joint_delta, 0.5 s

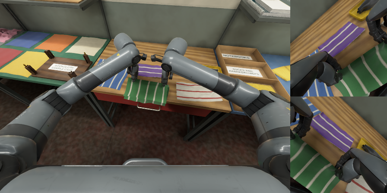R joints 49 47 -50 110 57 -95 71, 543 -109 833, -41 7 -91, 90 -14 -42, 0, tips 17 43 122, 24 57 124, 6 54 123, -14 42 56. L joints 51 33 -46 96 51 -96 47, 576 67 832, -41 7 -91, -89 16 42, 0, tips 18 -43 122, 25 -59 125, 6 -55 124, -14 -43 57. Torso joints 561. Base. Head 0 55. Camera 122 0 1305, 57 0 -82, 0 -100 0

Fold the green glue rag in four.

R533457493369529521431500t502513495i499491497m500495498r500500500 L558444480344520525444500t501487495i499510496m500506497r500500500 B500500500
